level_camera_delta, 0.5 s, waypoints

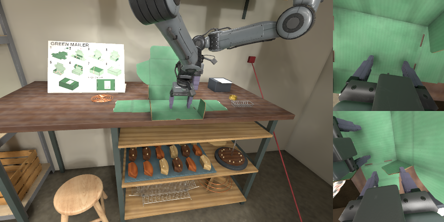R 156 236 830, -1 100 2, -16 -2 99, 60. L 85 318 743, -4 97 25, 99 0 15, 80. Base. Camera 336, 2 43 90, 100 -6 0

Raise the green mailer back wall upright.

R508503464475500496499 L500507500501500500500 B500500500
